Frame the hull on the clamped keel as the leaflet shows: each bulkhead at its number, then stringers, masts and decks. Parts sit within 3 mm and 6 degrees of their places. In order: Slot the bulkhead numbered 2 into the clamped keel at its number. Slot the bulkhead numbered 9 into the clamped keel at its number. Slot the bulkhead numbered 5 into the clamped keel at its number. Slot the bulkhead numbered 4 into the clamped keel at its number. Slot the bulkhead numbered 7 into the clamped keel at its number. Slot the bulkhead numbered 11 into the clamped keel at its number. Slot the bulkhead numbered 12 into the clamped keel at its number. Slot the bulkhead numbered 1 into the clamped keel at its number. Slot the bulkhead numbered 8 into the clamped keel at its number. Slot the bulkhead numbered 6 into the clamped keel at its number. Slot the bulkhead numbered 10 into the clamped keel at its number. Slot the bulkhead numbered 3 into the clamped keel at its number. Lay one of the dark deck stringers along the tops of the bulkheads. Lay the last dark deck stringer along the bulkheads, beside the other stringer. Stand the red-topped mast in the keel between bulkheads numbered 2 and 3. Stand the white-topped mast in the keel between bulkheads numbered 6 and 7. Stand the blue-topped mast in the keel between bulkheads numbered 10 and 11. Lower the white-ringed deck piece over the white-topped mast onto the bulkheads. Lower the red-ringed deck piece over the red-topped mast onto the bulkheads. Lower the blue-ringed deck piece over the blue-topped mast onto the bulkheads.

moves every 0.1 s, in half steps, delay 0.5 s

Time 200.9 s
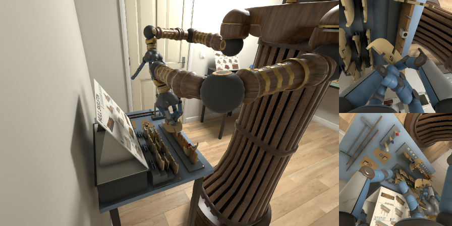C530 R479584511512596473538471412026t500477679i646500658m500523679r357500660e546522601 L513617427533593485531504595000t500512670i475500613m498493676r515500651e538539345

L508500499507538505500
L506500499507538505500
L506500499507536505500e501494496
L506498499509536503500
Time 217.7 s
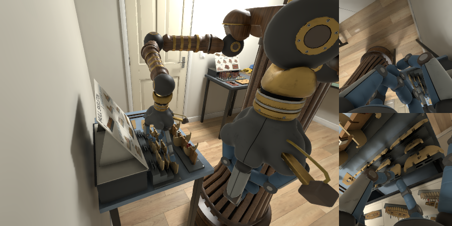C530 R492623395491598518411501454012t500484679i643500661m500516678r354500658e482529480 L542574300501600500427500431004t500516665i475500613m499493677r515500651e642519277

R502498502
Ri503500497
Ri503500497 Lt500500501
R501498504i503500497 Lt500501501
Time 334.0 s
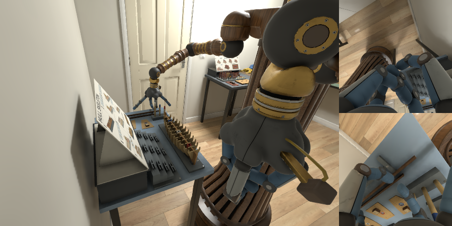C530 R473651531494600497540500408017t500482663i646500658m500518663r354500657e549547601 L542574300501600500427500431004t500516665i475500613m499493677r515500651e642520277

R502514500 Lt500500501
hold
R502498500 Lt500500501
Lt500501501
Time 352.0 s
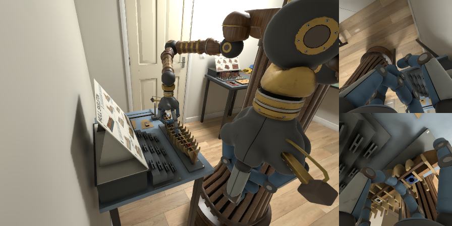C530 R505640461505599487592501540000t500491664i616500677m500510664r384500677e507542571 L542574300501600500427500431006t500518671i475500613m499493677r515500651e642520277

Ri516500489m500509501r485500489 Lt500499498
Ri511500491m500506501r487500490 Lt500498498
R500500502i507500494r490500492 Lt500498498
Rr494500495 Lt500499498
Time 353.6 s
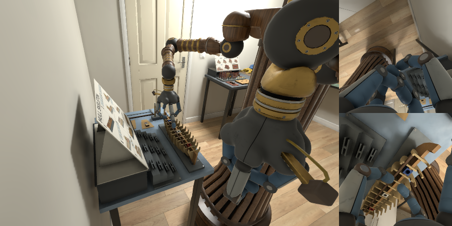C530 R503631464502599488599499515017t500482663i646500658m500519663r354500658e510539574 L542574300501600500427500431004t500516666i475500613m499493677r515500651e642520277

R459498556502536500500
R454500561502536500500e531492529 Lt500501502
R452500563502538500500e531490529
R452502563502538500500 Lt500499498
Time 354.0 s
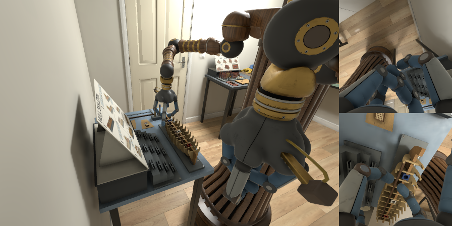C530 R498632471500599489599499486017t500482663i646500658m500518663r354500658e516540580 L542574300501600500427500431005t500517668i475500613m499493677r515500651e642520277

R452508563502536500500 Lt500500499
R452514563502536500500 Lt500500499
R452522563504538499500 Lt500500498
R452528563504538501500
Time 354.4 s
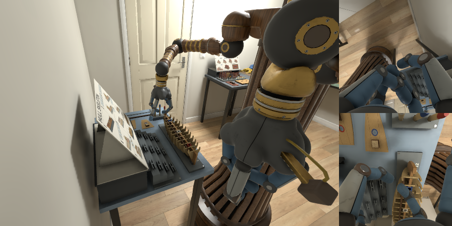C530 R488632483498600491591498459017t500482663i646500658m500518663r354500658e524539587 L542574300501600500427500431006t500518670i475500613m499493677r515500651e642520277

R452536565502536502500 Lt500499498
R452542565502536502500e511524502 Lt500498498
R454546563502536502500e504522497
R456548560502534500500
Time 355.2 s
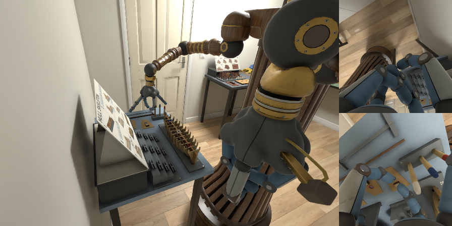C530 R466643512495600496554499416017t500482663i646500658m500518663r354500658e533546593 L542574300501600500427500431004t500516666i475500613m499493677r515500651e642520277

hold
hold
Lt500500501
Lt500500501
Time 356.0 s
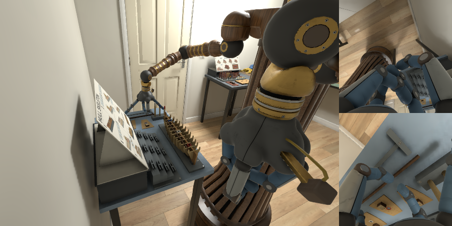C530 R460654520495600498539500408017t500482663i646500658m500518663r354500658e534552592 L542574300501600500427500431004t500516667i475500613m499493677r515500651e642520277

Lt500501502
hold
R500500500 Lt500499498
R502514500 Lt500500498
R502532500
R502534498500500502500 Lt500499498
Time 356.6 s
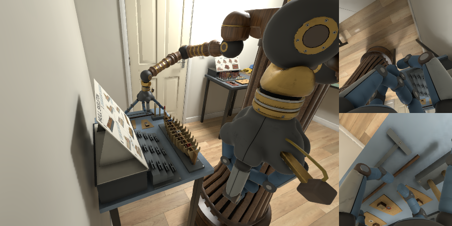C530 R460654520495600498539500408017t500482663i646500658m500518663r354500658e534552592 L542574300501600500427500431006t500518669i475500613m499493677r515500651e642520277

R504526497
R504514501 Lt500498498
R502504502 Lt500499498
hold
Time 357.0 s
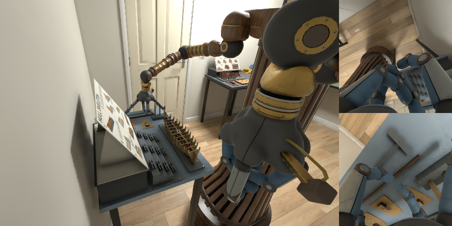C530 R460656520495600498539500408017t500482663i646500658m500518663r354500658e534554591 L542574300501600500427500431005t500518668i475500613m499493677r515500651e642520277

hold
Rt500502500m500498500
Rt500505500m500495500
Lt500500501
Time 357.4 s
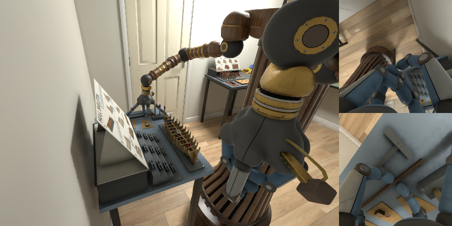C530 R460662520494600498539501408017t500482663i646500658m500518663r354500658e534557591 L542574300501600500427500431004t500516666i475500613m499493677r515500651e642520277

Rt500505500m500495500
Rt500505500m500495500
Rt500505500m500495500 Lt500501501
Rt500505500m500495500 Lt500501501
Rt500500499m500499499 Lt500501502
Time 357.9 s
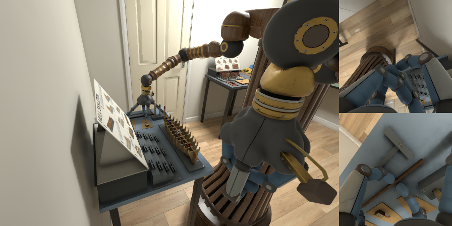C530 R460662520494600498539501408009t500486663i646500658m500515663r354500658e534557591 L542574300501600500427500431004t500516664i475500613m499493677r515500651e642520277

Rt500503497i498500501m500495495r502500502
Ri497500503r504500504
R502500500t500504498i496500503m500495497r505500504 Lt500501502
Ri494500505
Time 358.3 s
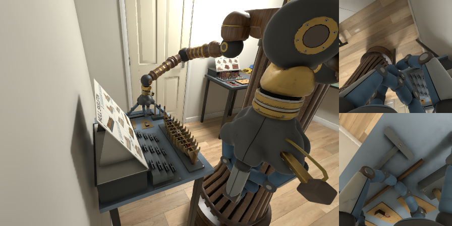C530 R460661520494600498539501408000t500491663i646500658m500511664r354500658e534557591 L542574300501600500427500431004t500516666i475500613m499493677r515500651e642520277

Rm500494497r502500502 Lt500501502
Rt500503498i495500504r505500503
Lt500499498
Ri496500503r503500502 Lt500500499
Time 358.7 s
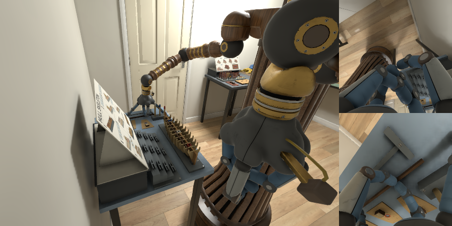C530 R460661520494600498539501408000t500491662i643500660m500510662r358500661e534557591 L542574300501600500427500431005t500517668i475500613m499493677r515500651e642520277

Lt500500499
Lt500500498
R502500500
R502482500 Lt500499498
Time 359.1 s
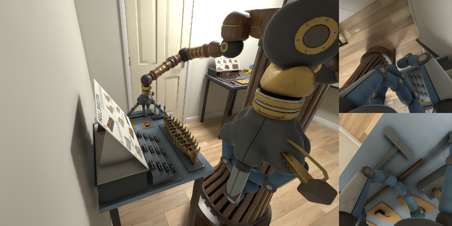C530 R460661520495600498539501408000t500491663i639500663m500510663r364500665e534557591 L542574300501600500427500431005t500518669i475500613m499493677r515500651e642520277

R502462500e497476505 Lt500498498
R500444500t500504497i498500501m500494496r502500501e497464509
R502432502i497500502m500493495r503500502e497460509 Lt500499499
R507422503498496500500t500505496i497500502m500492494r504500503
R513416504498488500500t500506496i497500502r504500503
R523410506498478500500t500506495i496500503m500491493r504500503
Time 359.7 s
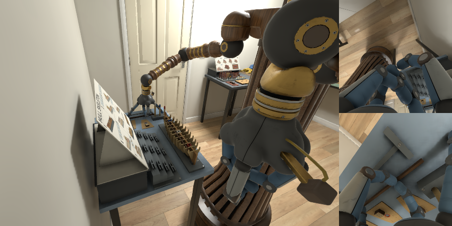C530 R460659520495600498539501408000t500491663i637500665m500510663r363500665e534554591 L542574300501600500427500431005t500517666i475500613m499493677r515500651e642520277

R532406511498468498500t500507495i496500503m500490492r504500503
R537404512498464498500e530438523 Lt500501501
R539406512498462500500t500508494i496500502m500488491r504500502e532436521
R541418503498462500500e532450519 Lt500501501
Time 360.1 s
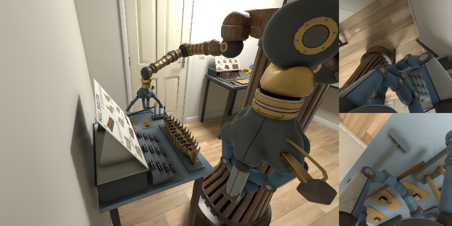C530 R461643520494600497542500409000t500491663i634500667m500510663r366500667e536544595 L542574300501600500427500431003t500516665i475500613m499493677r515500651e642520277

R545432492496462499500t500509493i496500502m500487490r503500502e526462512 Lt500500501
R547448480496464499500t500509492i496500502m500486489r504500502 Lt500500502
R551464467496464499500t500510492i496500503m500485488r505500503 Lt500501502
R555478456498462498500t500510491i496500502m500484487 Lt500501502
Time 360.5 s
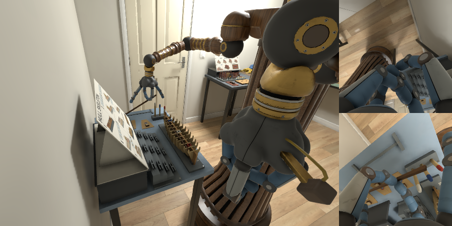C530 R467623522494600495562500421000t500491663i630500670m500510663r370500670e544531600 L542574300501600500427500431004t500516665i475500613m499493677r515500651e642520277

R560490449498462498500t500511491i496500502r504500502e489496494 Lt500501502
R562496445496464501500t500511490i496500502m500483486r504500502e486498492 Lt500501502
R561498443496464501500t500512490i496500502m500482485r504500502 Lt500501502
R559502439496462501500i496500502r504500502
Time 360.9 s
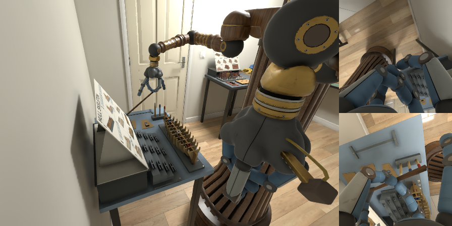C530 R477610519495600491581499442000t500491663i625500672m500510663r375500672e549524603 L542574300501600500427500431004t500517667i475500613m499493677r515500651e642520277

R558510437496462499500 Lt500500498
R554514434496464499500 Lt500501499
R549520431496464501500e446520471 Lt500501499
R546530425496464501500i498500501r502500501e432522461 Lt500499498e496502501
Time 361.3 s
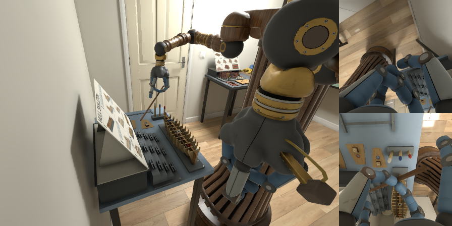C530 R490607507498599489595499467000t500491663i620500675m500510663r380500675e548524602 L542574300501600500427500431006t500518670i475500613m499493677r515500651e642519277

R543538420498462500500
R541542418496462501500 Lt500498498
R539544418496464501500 Lt500498498
R534550427496468501500 Lt500499498
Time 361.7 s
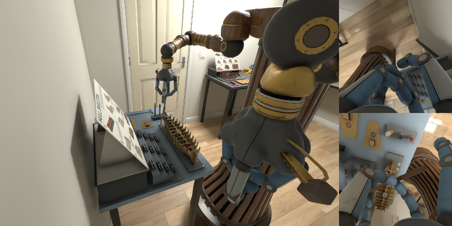C530 R502610493501599486600498495000t500491663i617500676m500510663r383500676e539528598 L542574300501600500427500431007t500519669i475500613m499493677r515500651e642520277

R530556440496474501500 Lt500499498
R520552464498484500500
R511542482t500510491m494481483
R505526495t500508494m496483486
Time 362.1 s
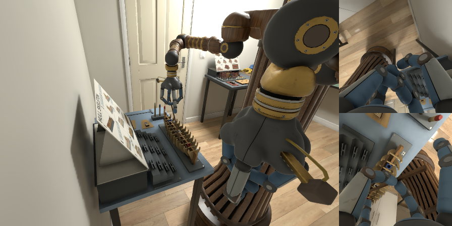C530 R511619475505599485597499524000t500491663i616500677m500510663r384500677e521536586 L542574300501600500427500431005t500517667i475500613m499493677r515500651e642520277

hold
Lt500500501
hold
hold
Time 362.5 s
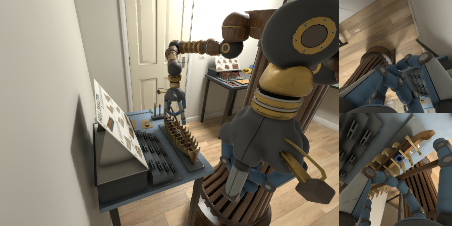C530 R515630464507599485592499540000t500495660i616500677m504508662r384500677e513545577 L542574301501600500427500431004t500516665i475500613m499493677r515500651e642520277

Lt500501501
Rt500505496i494500502m497488490r506500502 Lt500501502
R498500502t500501499i491500504m497494495r509500503
Rt500498501i495500502m497499498r505500502 Lt500501502
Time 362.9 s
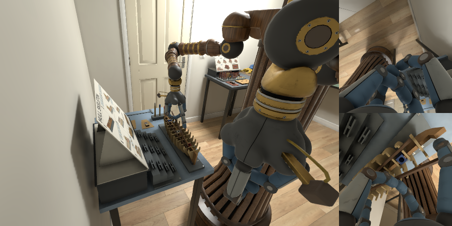C530 R516633464507599485592500540000t500495660i616500677m503508662r384500677e514546577 L542574300501600500427500431004t500516665i475500613m499493677r515500651e642520277

Rt500497501i507500497r492500497
R502498502i515500493m497499498r485500493 Lt500501502
Ri516500492r484500492 Lt500500501
R503496504502500500500t500499500i512500493m499499499r488500494 Lt500499498
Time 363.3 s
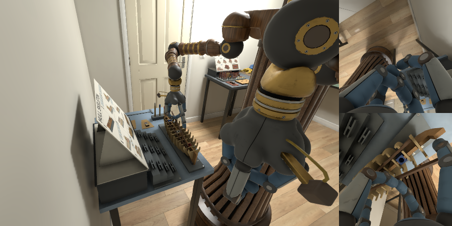C530 R515633464507599485592500540000t500494660i611500679m503508663r389500679e514546577 L542574300501600500427500431005t500517667i475500613m499493677r515500651e642520277

R501492504507500503500t500496501i514500492m499504500r487500492 Lt500500499
R501486504513500504500t500491502i515500490m499509501r484500489 Lt500500499
R501482508521504505500t500490501i515500489m499510501r484500488 Lt500500498
R500482512521510503500i512500490r488500491
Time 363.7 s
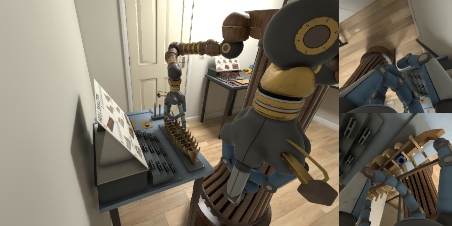C530 R515633464507599485592500540000t500491661i622500674m501509662r378500674e514546577 L542574300501600500427500431006t500518669i475500613m499493677r515500651e642520277

R499486518513518502500t500497500r493500494 Lt500499498
R500490522504522501500i504500497 Lt500499498
R501494520500518500500t500501500r499500499
R502498512500510500500m500499500
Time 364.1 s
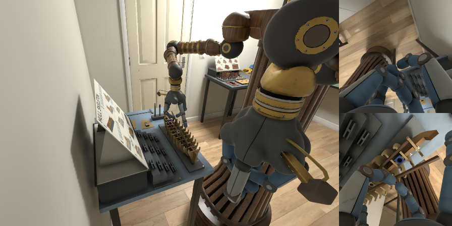C530 R515630466504600494592498538012t500484663i638500664m500516662r361500663e508541572 L542574300501600500427500431005t500517668i475500613m499493677r515500651e642520277

hold
hold
Lt500500501
hold
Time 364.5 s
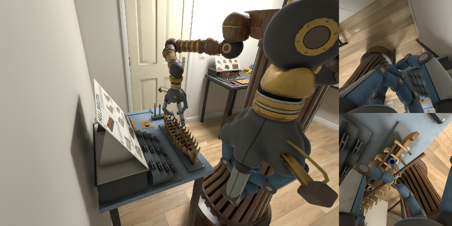C530 R515628470503600499597497525019t500481663i646500657m500519663r354500657e509539573 L542574300501600500427500431004t500516665i475500613m499493677r515500651e642520277

hold
Lt500500501
R504498501
Lt500501502
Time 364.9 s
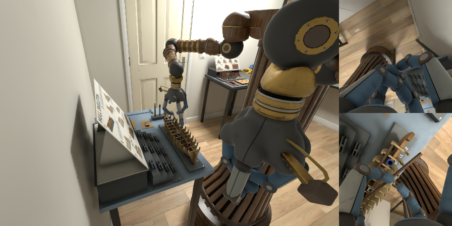C530 R515628470503600500597497523017t500482663i646500658m500518663r354500657e509540573 L542574300501600500427501431004t500516664i475500613m499493677r515500651e642520277

R502500502
Lt500501502
hold
R502500502 Lt500501502
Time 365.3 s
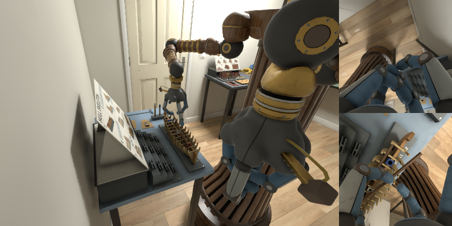C530 R515628470503600500597497524017t500482663i646500658m500518663r354500657e509539573 L542574300501600500427500431004t500516666i475500613m499493677r515500651e642520277

R501514508 Lt500501502
R498530514499500504500 Lt500502502
R498534513 Lt500501501
R500528510499500504500 Lt500500498
R501516506 Lt500500498
hold
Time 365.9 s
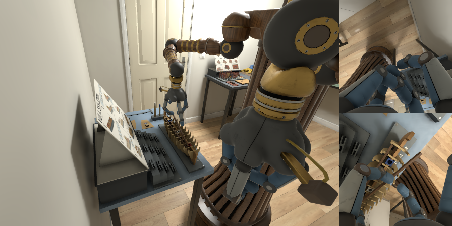C530 R515628470503600500597497524017t500482663i646500658m500518663r354500657e509540573 L542574300501600500427500431005t500517669i475500613m499493677r515500651e642520277

Lt500499498
Lt500498498
Lt500498498
Lt500498498
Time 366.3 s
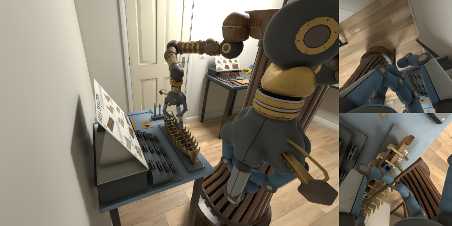C530 R514635472501600499597499524017t500482663i646500658m500518663r354500657e511544575 L542574300501600500427500431006t500518669i475500613m499493677r515500651e642520277

Rt500505500m500495500 Lt500499498
hold
Rt500505500m500495500
Rt500505500m500495500
Rt500505500m500495500
Rt500505500m500495500 Lt500500501
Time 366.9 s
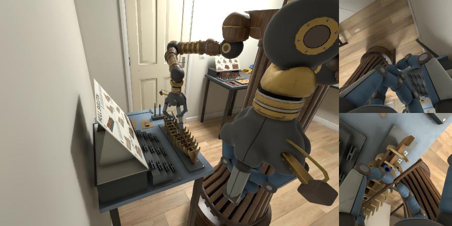C530 R515635472501600499597500524015t500482663i646500658m500517663r354500657e511544575 L542574300501600500427500431004t500516665i475500613m499493677r515500651e642520277

Rt500505500m500495499
Rt500502497i498500502m500494495r502500502
Rt500502497i496500503r505500504 Lt500500501
Rr507500505 Lt500501501
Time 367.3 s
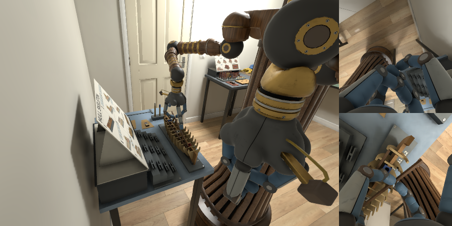C530 R515635472501600499597500524002t500489663i646500658m500511663r354500657e511544575 L542574300501600500427500431004t500516665i475500613m499493677r515500651e642520277

Ri496500503r506500505
Rt500503497i494500505r506500505 Lt500501502
Rt500504497i493500505m500493495
Rt500505497i492500506r506500504 Lt500501502
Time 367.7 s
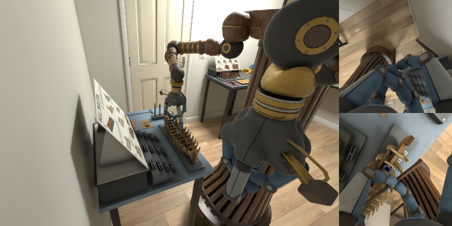C530 R515635472501600499597500524000t500491663i644500659m500509663r356500659e511544575 L542574300501600500427500431004t500516666i475500613m499493677r515500651e642520277

Rt500505496i494500504m500492494r505500503 Lt500501502
Rt500506496i495500503m500491494r505500503 Lt500501502
Rt500506495i495500503m500490493r504500503 Lt500500501
Rt500507495i496500503m500489492r504500503 Lt500499498
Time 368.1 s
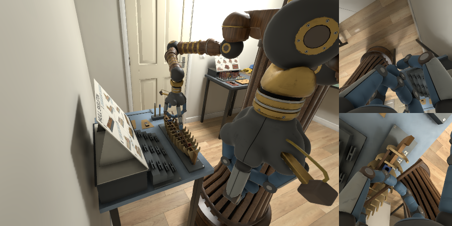C530 R515635472501600499597500524000t500490662i638500664m500509663r363500665e511544575 L542574300501600500427500431005t500517668i475500613m499493677r515500651e642520277

R500498502498500498500t500507494i496500503r505500503 Lt500501499
R500492502491500497500t500508494i496500502m500488491r505500503 Lt500501499
R500486502485500496500i496500502m500487490r505500503 Lt500500498
R502480498479498495500t500509493i496500502m500486489r505500503
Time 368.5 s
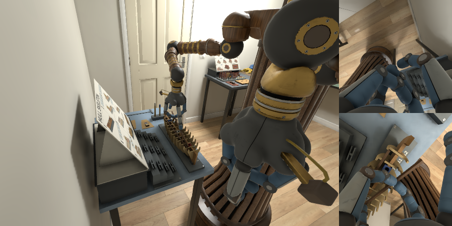C530 R515635472501600499597500524000t500491662i630500669m500510663r369500668e511544575 L542574300501600500427500431006t500518670i475500613m499493677r515500651e642520277

R504482489481490495500 Lt500498498
R505490473489482498500t500510492i496500502m500484488r505500502 Lt500498498
R504500465496478499500i496500502m500484487r504500502 Lt500498498
R503506469500482500500t500511491i495500502m500483486r505500502
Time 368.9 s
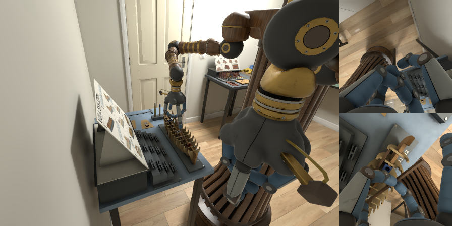C530 R514634472502600493597499524000t500491663i625500672m500510663r373500671e516544580 L542574300501600500427501431006t500519668i475500613m499493677r515500651e642520277

R503506483500490500500
R503504495i496500502m500482485r504500502
hold
Lt500501501
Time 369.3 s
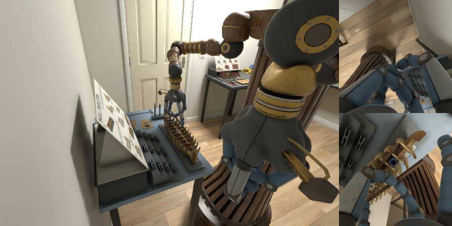C530 R515632467506599484594500535000t500491663i622500674m500509663r379500674e516544580 L542574300501600500427500431004t500516665i475500613m499493677r515500651e642520277

Ri498500501r503500501
hold
Lt500500501
R500498500 Lt500500501
